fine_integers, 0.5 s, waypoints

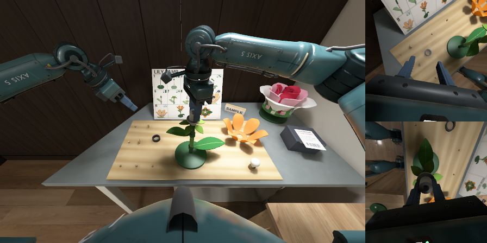R 438 -40 252, 0 0 -100, 95 30 0, 28. L 512 205 246, 29 -37 -88, -77 -64 1, 55. Base. Head 0 42. Camera 113 0 513, 74 0 -67, 0 -100 0
43823,-4029,25250,-18567,-25317,-31,2828,51246,20533,24598,25839,-12154,6360,5466,0,0,0,14,7326

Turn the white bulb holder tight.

43669,-3889,25238,-29558,-10470,72,1845,51268,20571,24589,25835,-12150,6360,5466,-10,18,2,19,7320
